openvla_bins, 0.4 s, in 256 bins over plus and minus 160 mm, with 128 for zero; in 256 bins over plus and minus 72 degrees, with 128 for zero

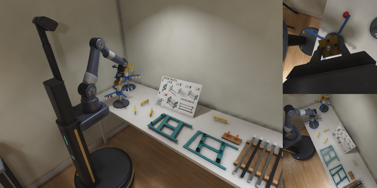R -243 -120 1718, -33 78 53, 19 -49 85, 53. Base. Camera 960, -10 -87 -48

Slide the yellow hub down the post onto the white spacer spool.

128 127 129 128 128 128 156 128 128 128
